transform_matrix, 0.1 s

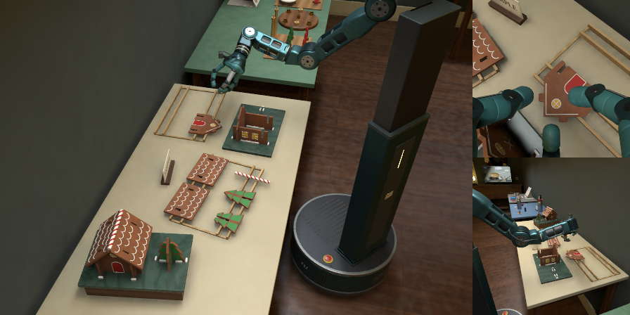R 428 464 213, 4 65 -76, 84 -43 -32, 40, tips 0 -29 152, 24 14 152, -25 14 152. Base. Camera -910 1323 1284, 60 -42 -68, -58 -82 0
matrix: 0.541 0.840 0.039 0.428 0.628 -0.435 0.646 0.464 0.559 -0.325 -0.763 0.213; gripper: 0.040; thumb: 0.000 -0.029 0.152; index: 0.024 0.014 0.152; middle: -0.025 0.014 0.152
base: 0.000 0.000 0.000

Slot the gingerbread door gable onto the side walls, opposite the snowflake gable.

matrix: 0.541 0.840 0.039 0.428 0.628 -0.435 0.646 0.464 0.559 -0.325 -0.763 0.191
